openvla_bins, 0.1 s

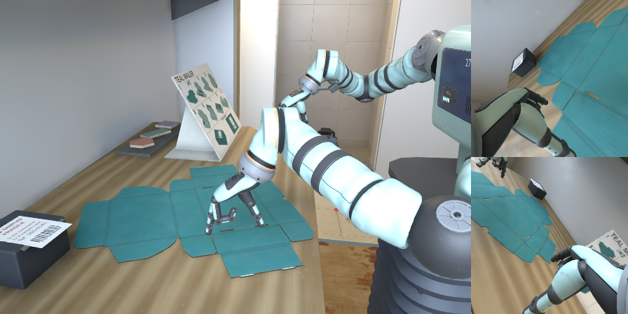R 159 -87 1039, 0 93 36, -99 5 -14, 61, tips 13 -11 103, 13 89 104, 5 37 62. L -2 129 662, 13 93 36, 99 -14 2, 61, tips 13 11 103, 13 -89 104, 5 -37 62. Base. Camera 416, 0 -94 -35

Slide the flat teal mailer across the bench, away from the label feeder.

129 127 128 128 128 128 193 128 128 128 128 128 128 128 128 128 129 128 128 128 128 128 193 128 128 128 128 128 128 128 128 128 134 132 128
